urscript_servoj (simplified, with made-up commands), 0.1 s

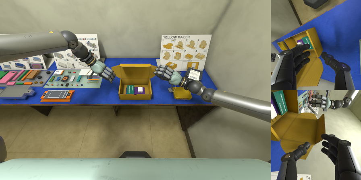R joints 60 63 -93 101 21 27 52, 610 -141 207, 49 87 4, -30 13 95, 33, tips 0 -25 145, 23 24 147, 0 25 146, -23 22 146. L joints 106 41 -118 86 -51 33 27, 606 176 152, -1 -48 -88, 43 79 -43, 30, tips 0 24 145, 23 -25 146, 0 -24 146, -23 -24 146. Torso joints 722. Base. Head 0 52. Camera 129 0 641, 61 0 -79, 0 -100 0
right: servoj([1.0452, 1.1081, -1.6287, 1.7573, 0.3721, 0.4665, 0.9071])
right: rq_move(189)
right: set_thumb([0.000, -0.025, 0.145])
right: set_index([0.023, 0.024, 0.147])
right: set_middle([0.000, 0.025, 0.146])
right: set_ring([-0.023, 0.022, 0.146])
left: servoj([1.8528, 0.7221, -2.0671, 1.4982, -0.8825, 0.5719, 0.4685])
left: rq_move(194)
left: set_thumb([0.000, 0.024, 0.145])
left: set_index([0.023, -0.025, 0.146])
left: set_middle([0.000, -0.024, 0.146])
left: set_ring([-0.023, -0.024, 0.146])
set_torso([0.722])
set_base([0.000, 0.000, 0.0000])
set_head([0.0008, 0.9074])

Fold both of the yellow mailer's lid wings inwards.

right: servoj([1.1825, 1.1521, -1.6606, 1.7636, 0.1767, 0.4815, 0.7706])
right: rq_move(190)
right: set_thumb([0.000, -0.026, 0.146])
right: set_index([0.023, 0.024, 0.146])
right: set_middle([0.000, 0.025, 0.147])
right: set_ring([-0.023, 0.024, 0.147])
left: servoj([1.8951, 0.7001, -2.1141, 1.4284, -0.8562, 0.6594, 0.2073])
left: rq_move(190)
left: set_thumb([0.000, 0.025, 0.145])
left: set_index([0.023, -0.024, 0.146])
left: set_ring([-0.023, -0.025, 0.146])
set_base([0.000, 0.000, 0.0001])
